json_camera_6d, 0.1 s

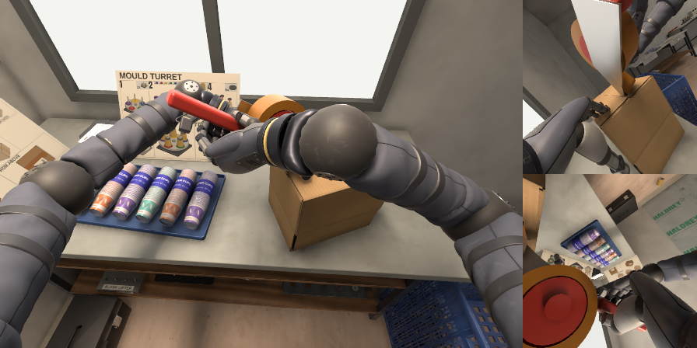R -54 -81 415, -37 -66 66, -64 69 34, 18, tips 15 27 125, 21 59 125, 4 61 125, -13 62 120, -27 60 109. L 13 -54 613, 45 72 53, -87 24 43, 96, tips 15 11 124, 21 -102 125, 4 -106 125, -12 -104 122, -28 -102 103. Base. Head 4 46. Camera 1392, 0 -70 -72
{"right": {"position": [-0.054, -0.081, 0.415], "rotation": [0.679, 0.293, 0.674, -0.636, 0.694, 0.339], "gripper": 0.018, "thumb": [0.015, 0.027, 0.125], "index": [0.021, 0.059, 0.125], "middle": [0.004, 0.061, 0.125], "ring": [-0.013, 0.062, 0.120], "little": [-0.027, 0.060, 0.109]}, "left": {"position": [0.013, -0.054, 0.613], "rotation": [-0.179, 0.657, -0.733, -0.873, 0.237, 0.426], "gripper": 0.096, "thumb": [0.015, 0.011, 0.124], "index": [0.021, -0.102, 0.125], "middle": [0.004, -0.106, 0.125], "ring": [-0.012, -0.104, 0.122], "little": [-0.028, -0.102, 0.103]}, "base": [0.000, 0.000, 0.000], "head": [0.062, 0.800]}

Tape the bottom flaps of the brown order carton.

{"right": {"position": [-0.073, -0.064, 0.426], "rotation": [0.751, 0.208, 0.626, -0.548, 0.724, 0.418], "gripper": 0.002, "thumb": [0.023, 0.061, 0.111], "index": [0.021, 0.053, 0.123], "middle": [0.004, 0.054, 0.122], "ring": [-0.012, 0.058, 0.119], "little": [-0.027, 0.053, 0.107]}, "left": {"position": [0.012, -0.046, 0.622], "rotation": [-0.172, 0.647, -0.743, -0.893, 0.217, 0.395], "gripper": 0.085, "thumb": [0.015, 0.010, 0.124], "index": [0.021, -0.101, 0.125], "middle": [0.003, -0.091, 0.126], "ring": [-0.012, -0.104, 0.122], "little": [-0.028, -0.103, 0.103]}, "base": [0.000, 0.000, 0.000], "head": [0.061, 0.800]}
